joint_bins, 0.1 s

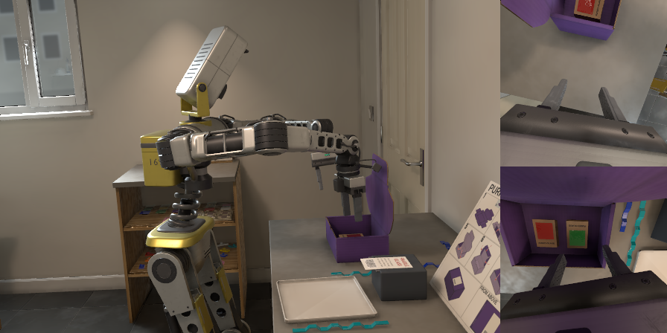R joints 99 15 -108 73 100 -76 28, 529 -57 128, 6 0 -100, 47 -88 3, 68. L joints 81 65 -80 110 91 -78 -33, 441 243 151, 14 -24 -96, -97 -21 -9, 60. Torso joints 461. Base. Camera 614 -1615 565, -24 96 -18, 97 23 -6

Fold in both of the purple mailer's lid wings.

131 138 131 138 124 130 106 158 128 128 128 128 128 128 128 139 128 128 128 128
